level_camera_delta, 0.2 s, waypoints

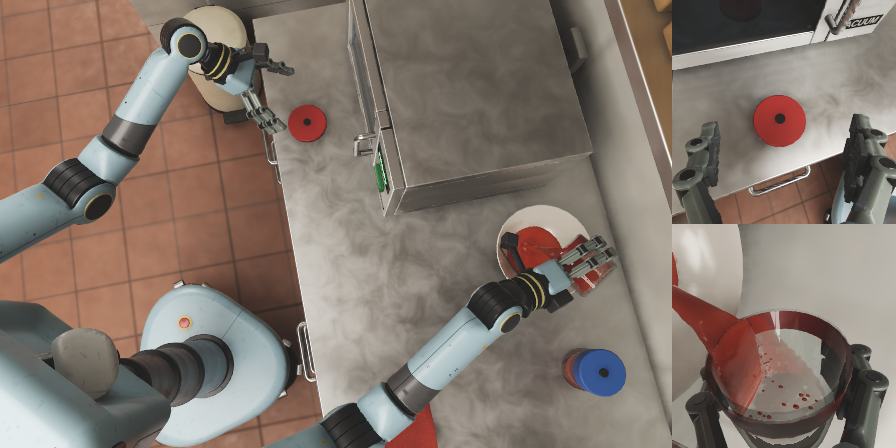R 442 944 117, 87 29 40, 15 -93 34, 76. L -118 994 437, 69 70 -18, -16 -9 -98, 104. Camera 1994, -2 98 19, 100 2 0

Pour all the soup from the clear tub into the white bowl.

R489496511478500479475 L500500500
